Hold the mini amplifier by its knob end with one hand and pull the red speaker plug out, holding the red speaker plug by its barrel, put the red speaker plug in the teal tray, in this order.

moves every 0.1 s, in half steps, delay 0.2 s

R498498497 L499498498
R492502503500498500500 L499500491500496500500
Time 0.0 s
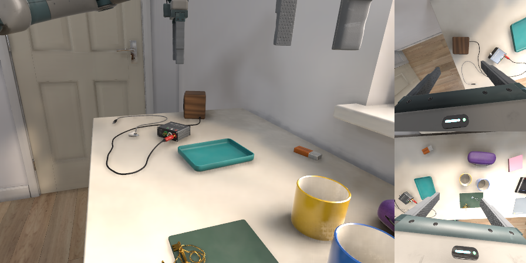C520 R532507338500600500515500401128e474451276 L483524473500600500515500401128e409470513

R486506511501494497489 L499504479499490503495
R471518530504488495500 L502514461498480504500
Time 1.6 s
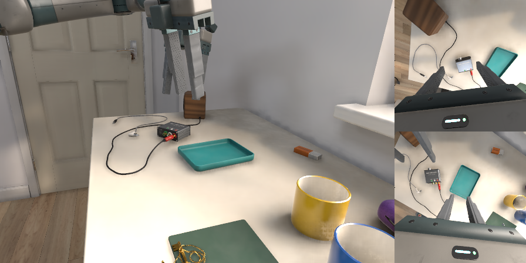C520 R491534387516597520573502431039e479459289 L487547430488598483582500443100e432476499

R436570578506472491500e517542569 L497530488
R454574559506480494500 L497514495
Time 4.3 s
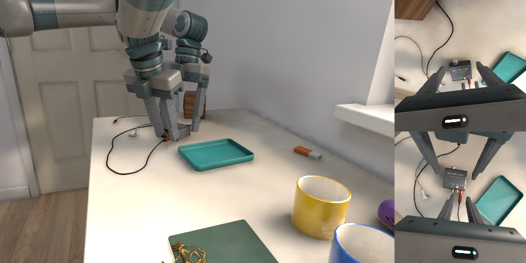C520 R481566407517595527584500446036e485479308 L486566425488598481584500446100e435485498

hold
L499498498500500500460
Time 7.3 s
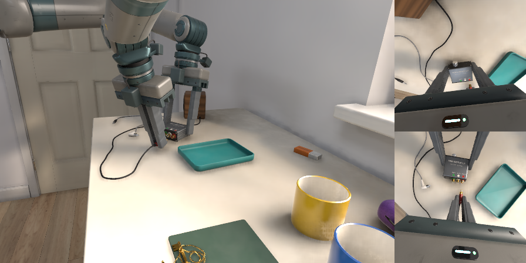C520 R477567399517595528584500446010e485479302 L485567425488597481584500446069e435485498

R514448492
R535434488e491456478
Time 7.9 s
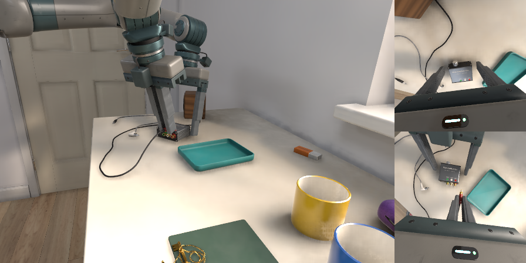C520 R487556397516596525585500447010e484471298 L485567425488598482584500446100e435485498

R606522474484500508500 L504446510
R585544478485500507500 L501420516
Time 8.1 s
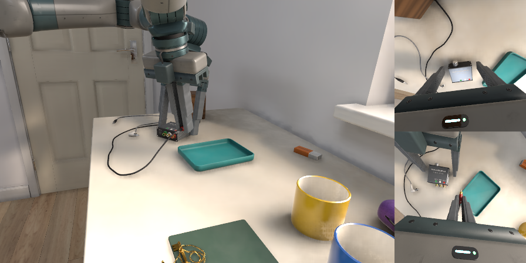C520 R498556394512597520585500447010e484472298 L486566425488598482584500446100e435484498

R554554485 L485402526
R526552493496502500500 L468398532e461452524
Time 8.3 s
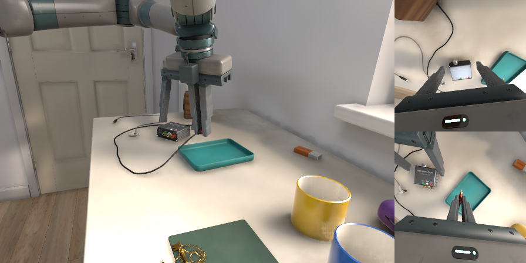C520 R506559392509598515585501447010e485476300 L486560427488598482584500446100e434481498

R507540496 L454404536e454456529
R499526498 L453414534e455460526
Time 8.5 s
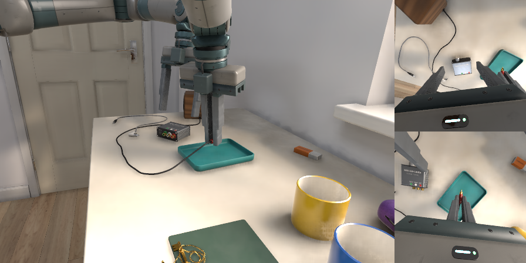C520 R510564391508599513585500447010e485479301 L484551430489598481584500446100e430477501

R499514498 L460436527
L473458517
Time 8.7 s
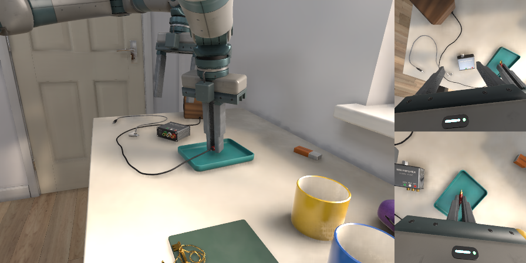C520 R510567391509599513584500446010e485481302 L480543433489598481584499446100e425473504

L485478507
hold
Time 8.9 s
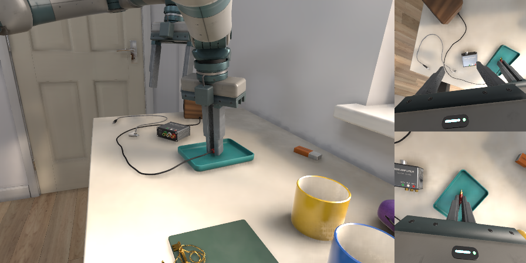C520 R510568391509599513584500446010e485481302 L477538435489598481584499446100e422471505

R498498497
hold
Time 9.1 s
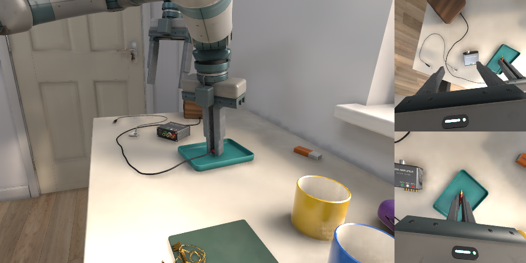C520 R510568391509599513584500446010e485482302 L477537435489598481584500446100e422471506

hold
R499498498500500500525
hold
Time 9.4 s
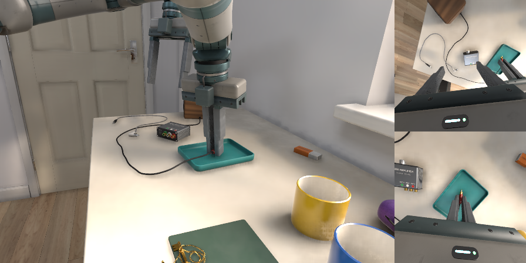C520 R510568391509599513584500446010e485481301 L477537435488598481584500446100e422471506

hold
R496498498
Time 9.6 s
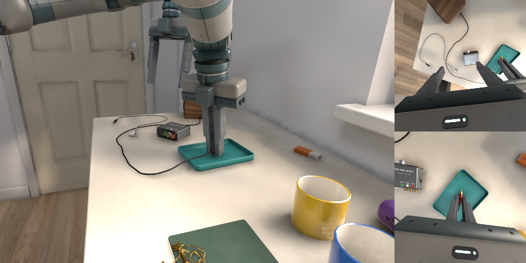C520 R510568391509599513584500446035e485481302 L477537435488598481584500446100e422471506

R496490498
R497478495
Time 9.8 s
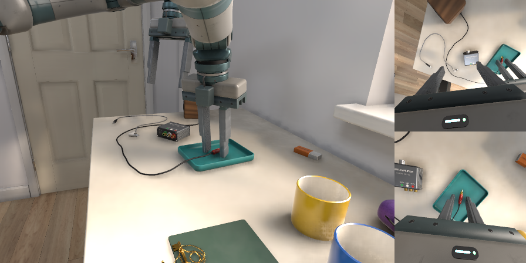C520 R510568391509599513584500446035e485482302 L477537435488598481584500446100e422471506

R495452492
R492422486e493452488
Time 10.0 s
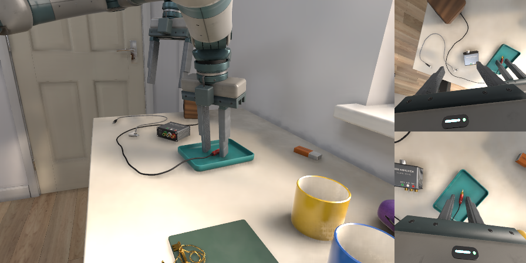C520 R510567391509599513584500446035e485481301 L477537435488598481584500446100e422471506

R489398486500500500512
R489386483
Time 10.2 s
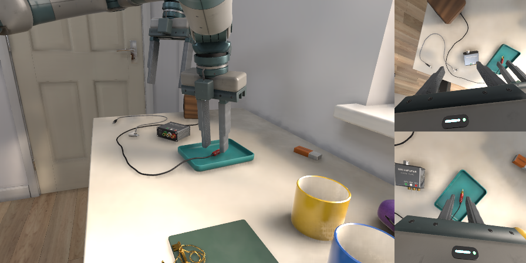C520 R509561390509599513584500446035e485477300 L477537435488598481584500446100e422471506

R488400484500498500514
R492424486
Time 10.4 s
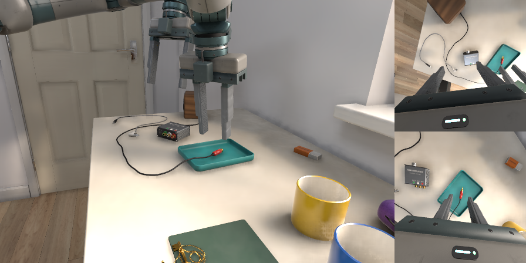C520 R509551389509599513584500446047e483471298 L477537435488598481584500446100e422471506

R495454492
hold
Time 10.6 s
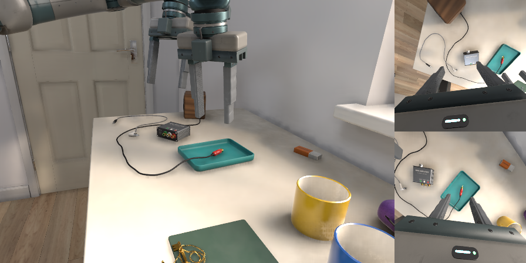C520 R508543388509599513585499447060e482467296 L477537435488598481584500446100e422471506

hold
hold
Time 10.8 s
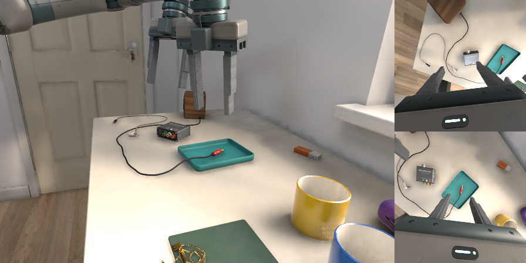C520 R508541388509599513585500447060e482466296 L477537435488598481584500446100e422471506

hold
hold
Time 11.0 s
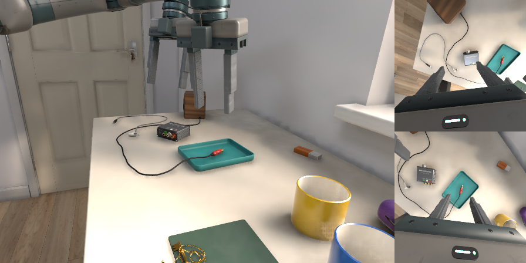C520 R508541388509599513585500447060e482466296 L477537435488598481584500446100e422471506

hold
hold
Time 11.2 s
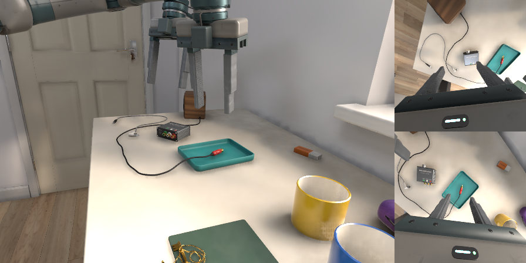C520 R508541388509599513585500447060e482466296 L477537435488598481584500446100e422471506

hold
hold
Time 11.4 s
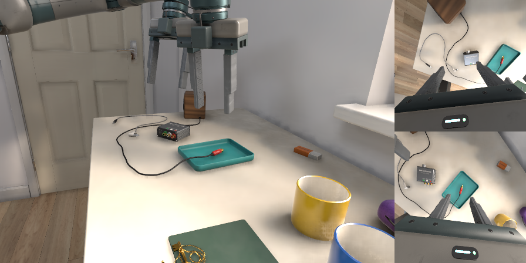C520 R508541388509599513585500447060e482466296 L477537435488598481584500446100e422471506

hold
hold
